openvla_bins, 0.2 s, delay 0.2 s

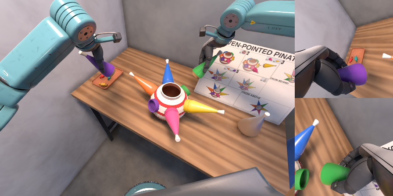R 248 -137 569, -6 84 54, 13 -53 84, 37, tips 16 15 125, 21 69 125, 5 65 126. L -178 -126 498, 2 63 78, 35 73 -59, 35, tips 15 -19 124, 21 -72 125, 4 -67 126. Base. Camera 571, 0 -61 -79

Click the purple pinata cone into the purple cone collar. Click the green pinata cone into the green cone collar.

128 128 128 128 128 128 58 128 128 128 128 128 128 128 128 128 128 128 128 128 128 128 55 128 128 128 128 128 128 128 128 128 124 118 137
